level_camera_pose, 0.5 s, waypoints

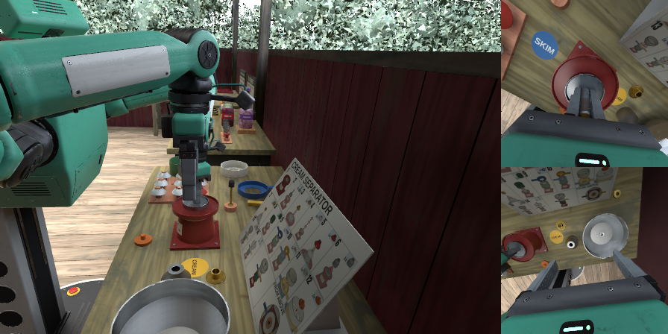R -94 217 484, 0 100 -1, 13 -1 -99, 110. L -140 415 782, 0 100 0, 56 0 -83, 17. Base. Camera 537, 2 37 93, 100 -6 0
R477554371500600499513499401110 L465604445500600500556500417017 B500500500

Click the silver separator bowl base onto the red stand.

R476554371 L465606445500600500556500417000
